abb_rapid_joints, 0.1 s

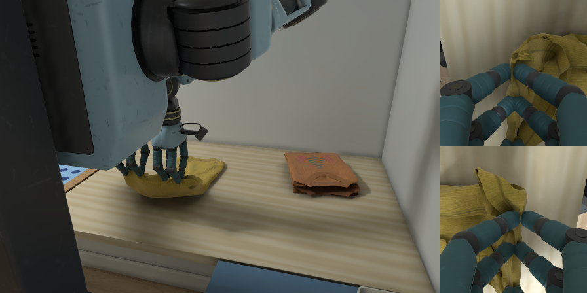R joints 105 21 -125 130 -99 59 108, 293 -58 117, 2 0 -100, -100 2 -2, 0, tips 19 -1 131, 19 14 131, -19 7 133, -19 -7 133. L joints 79 30 -103 128 -110 81 99, 295 50 116, 2 0 -100, 100 -2 2, 0, tips 19 7 131, 19 -8 133, -19 -3 132, -19 6 132. Torso joints 756. Base. Camera -328 -364 465, 89 27 -38, 28 -96 -2
T_ROB_R: MoveAbsJ [105.4,21.5,-124.8,129.8,-99.1,59.1,108.0], vmax, fine, tool0;
T_ROB_R: g_MoveTo 0.0;
T_ROB_R: Set_thumb [18.5,-1.1,131.3];
T_ROB_R: Set_index [18.6,13.7,131.2];
T_ROB_R: Set_middle [-18.6,7.1,132.9];
T_ROB_R: Set_ring [-18.6,-6.9,133.1];
T_ROB_L: MoveAbsJ [79.5,30.1,-103.3,128.1,-110.2,81.3,99.5], vmax, fine, tool0;
T_ROB_L: g_MoveTo 0.0;
T_ROB_L: Set_thumb [18.7,6.8,131.4];
T_ROB_L: Set_index [18.6,-8.0,132.7];
T_ROB_L: Set_middle [-18.6,-3.3,131.8];
T_ROB_L: Set_ring [-18.6,5.8,131.7];
Set_torso [756.3];
Set_base [0.0,0.0,0.0];

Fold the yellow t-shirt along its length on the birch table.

T_ROB_R: MoveAbsJ [102.1,19.1,-127.1,131.1,-105.5,58.2,114.3], vmax, fine, tool0;
T_ROB_R: Set_thumb [18.5,28.4,108.7];
T_ROB_R: Set_index [18.6,-29.8,98.4];
T_ROB_R: Set_middle [-18.6,-36.9,93.6];
T_ROB_R: Set_ring [-18.6,37.4,92.7];
T_ROB_L: MoveAbsJ [76.7,29.0,-106.8,129.6,-115.9,80.7,103.5], vmax, fine, tool0;
T_ROB_L: Set_thumb [18.8,-24.4,109.8];
T_ROB_L: Set_index [18.6,37.6,93.7];
T_ROB_L: Set_middle [-18.6,38.4,93.3];
T_ROB_L: Set_ring [-18.6,-36.2,95.1];
Set_base [0.1,0.0,0.0];
